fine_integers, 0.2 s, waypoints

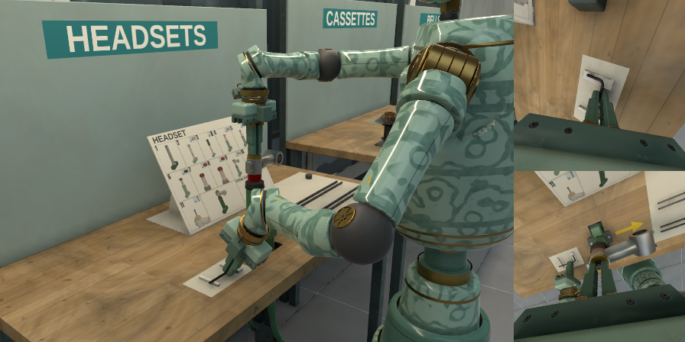R 472 73 1058, 1 2 -100, -39 -92 -2, 8. L 464 256 819, 49 -13 -86, -83 23 -51, 4. Base. Camera 56 1083 1349, 36 -88 -30, -93 -37 -1
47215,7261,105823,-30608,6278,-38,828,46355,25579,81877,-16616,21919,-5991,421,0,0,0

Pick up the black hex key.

47221,7144,105636,-24916,18957,129,24,46312,25598,81655,-16627,21930,-5943,25,-6,-2,7
